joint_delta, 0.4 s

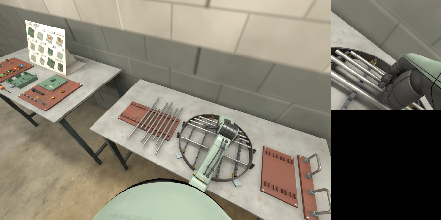R joints 40 14 105 6 -74 -8, 568 -355 47, 12 -8 -99, 84 -52 14, 7, tips 20 42 148, 31 68 150, 8 68 150, -13 51 68. Torso joints 616. Head -3 49. Camera 109 -5 774, 66 -4 -75, -6 -100 0

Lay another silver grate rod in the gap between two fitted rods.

R490510530494459508504t500498500i500504500m500503500r500499502
